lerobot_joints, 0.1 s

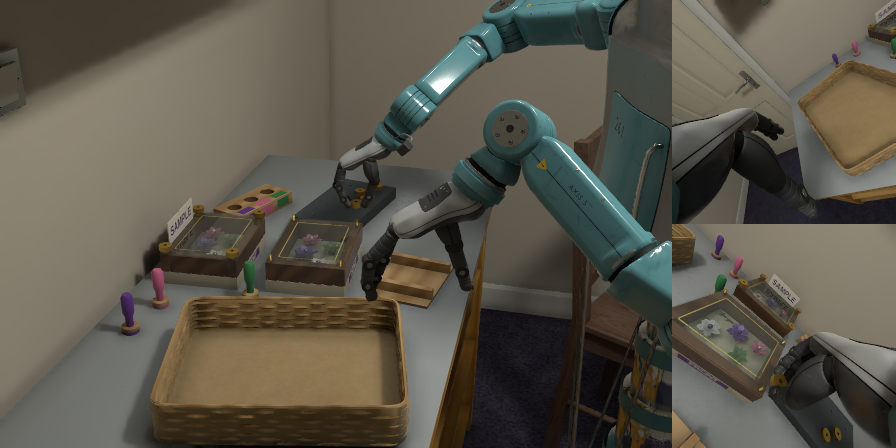R joints 72 69 -98 102 34 -49 80, 487 -406 894, 0 0 -100, 94 -33 0, 16, tips 16 33 124, 24 64 125, 6 64 125. L joints 44 43 -32 123 37 -98 45, 478 233 1056, 0 0 -100, -100 0 0, 96, tips 15 12 123, 21 -106 124, 4 -106 125. Torso joints 377. Base. Camera 646 1108 1547, -7 -91 -42, -100 8 -1
{"right_j1.pos": 71.6, "right_j2.pos": 68.9, "right_j3.pos": -97.7, "right_j4.pos": 101.7, "right_j5.pos": 33.7, "right_j6.pos": -49.1, "right_j7.pos": 80.0, "right_grip.pos": 17, "right_thumb_x.pos": 15.6, "right_thumb_y.pos": 32.9, "right_thumb_z.pos": 123.8, "right_index_x.pos": 23.6, "right_index_y.pos": 63.7, "right_index_z.pos": 125.2, "right_middle_x.pos": 5.7, "right_middle_y.pos": 63.9, "right_middle_z.pos": 124.9, "left_j1.pos": 44.3, "left_j2.pos": 42.6, "left_j3.pos": -32.4, "left_j4.pos": 123.2, "left_j5.pos": 37.1, "left_j6.pos": -97.7, "left_j7.pos": 45.0, "left_grip.pos": 100, "left_thumb_x.pos": 15.2, "left_thumb_y.pos": 12.0, "left_thumb_z.pos": 123.1, "left_index_x.pos": 21.2, "left_index_y.pos": -105.7, "left_index_z.pos": 124.2, "left_middle_x.pos": 4.1, "left_middle_y.pos": -106.2, "left_middle_z.pos": 125.3, "t1.pos": 376.7, "forward.pos": 0.0, "left.pos": 0.0, "turn_left.pos": 0.0}

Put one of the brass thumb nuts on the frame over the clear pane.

{"right_j1.pos": 71.6, "right_j2.pos": 68.9, "right_j3.pos": -97.7, "right_j4.pos": 101.5, "right_j5.pos": 33.9, "right_j6.pos": -48.9, "right_j7.pos": 79.7, "right_grip.pos": 2, "right_thumb_x.pos": 16.6, "right_thumb_y.pos": 52.9, "right_thumb_z.pos": 116.8, "right_index_x.pos": 21.7, "right_index_y.pos": 52.2, "right_index_z.pos": 121.4, "right_middle_x.pos": 6.3, "right_middle_y.pos": 54.6, "right_middle_z.pos": 120.9, "left_j1.pos": 44.3, "left_j2.pos": 42.6, "left_j3.pos": -32.4, "left_j4.pos": 123.2, "left_j5.pos": 37.1, "left_j6.pos": -97.7, "left_j7.pos": 45.0, "left_grip.pos": 100, "left_thumb_x.pos": 15.2, "left_thumb_y.pos": 12.0, "left_thumb_z.pos": 123.1, "left_index_x.pos": 21.2, "left_index_y.pos": -105.7, "left_index_z.pos": 124.2, "left_middle_x.pos": 4.1, "left_middle_y.pos": -106.2, "left_middle_z.pos": 125.3, "t1.pos": 376.7, "forward.pos": 0.0, "left.pos": 0.1, "turn_left.pos": 0.0}
